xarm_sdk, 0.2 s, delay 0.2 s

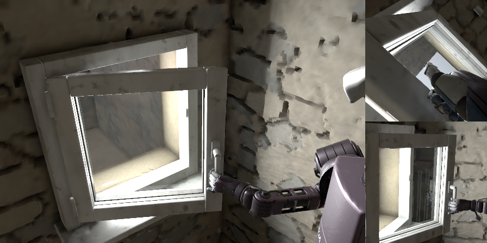R 363 -404 1193, 26 -97 0, 97 26 0, 0, tips 49 83 66, 19 46 68, 4 44 63, -10 43 67, -26 51 72. Camera 318 524 1898, 16 -87 -47, -99 -17 -2
arm.set_servo_cartesian([363.0, -404.5, 1192.9, -64.3, 89.8, -139.5])
arm.set_gripper_position(0)
arm.move_thumb(48.5, 83.1, 65.7)
arm.move_index(18.8, 45.7, 67.9)
arm.move_middle(4.2, 43.6, 63.4)
arm.move_ring(-10.4, 43.5, 67.4)
arm.move_little(-25.8, 50.6, 71.8)

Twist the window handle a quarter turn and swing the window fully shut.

arm.set_servo_cartesian([365.1, -406.5, 1193.5, 23.3, 89.6, -51.5])
arm.move_thumb(46.4, 83.6, 65.5)
arm.move_index(18.8, 43.7, 62.4)
arm.move_middle(4.2, 43.2, 58.4)
arm.move_ring(-10.3, 42.0, 62.8)
arm.move_little(-25.3, 47.9, 70.1)
